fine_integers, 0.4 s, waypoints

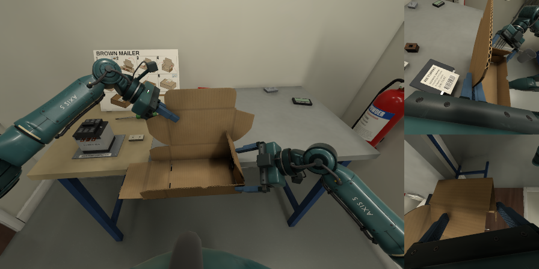R 428 -143 934, 37 70 -60, -91 17 -37, 110. L 552 48 1048, 1 -74 -67, -100 0 -2, 2. Base. Head -4 41. Camera 112 -6 1353, 75 -5 -65, -7 -100 0
42751,-14317,93411,-15797,15887,3315,10957,55218,4828,104825,17283,-17317,7861,239,0,0,0,-692,7145

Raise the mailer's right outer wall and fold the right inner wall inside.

43434,-11301,92468,-20114,17094,-130,9992,55040,4513,103850,17273,-17256,7629,19,-5,-6,-4,-700,7143
